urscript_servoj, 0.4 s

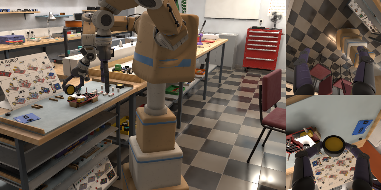R joints 95 7 -113 102 -81 -27 157, 446 -169 137, 47 -20 -86, 79 53 31, 52, tips 0 -33 145, 0 35 146. L joints 141 46 -124 129 -74 29 -104, 305 313 299, 0 0 -100, 0 -100 0, 126, tips 0 75 146, 0 -74 147. Torso joints 610. Base. Camera 407 1311 588, -23 -92 -32, -97 24 2
servoj([1.6603, 0.1238, -1.9775, 1.7738, -1.4202, -0.4737, 2.7463]) # right
rq_move(151) # right
set_thumb([0.000, -0.033, 0.145]) # right
set_index([0.000, 0.035, 0.146]) # right
servoj([2.4629, 0.8091, -2.1627, 2.2453, -1.2867, 0.5088, -1.8116]) # left
rq_move(0) # left
set_thumb([0.000, 0.075, 0.146]) # left
set_index([0.000, -0.074, 0.147]) # left
set_torso([0.610])
set_base([0.000, 0.000, 0.0000])

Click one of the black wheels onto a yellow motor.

servoj([1.8185, -0.0221, -2.1998, 1.9995, -1.3158, -0.2639, 2.7488]) # right
rq_move(180) # right
set_thumb([0.000, 0.003, 0.131]) # right
set_index([0.000, -0.017, 0.121]) # right
servoj([2.4696, 0.8086, -2.1604, 2.2427, -1.2902, 0.5176, -1.8139]) # left
set_torso([0.607])
set_base([0.000, 0.000, 0.0003])
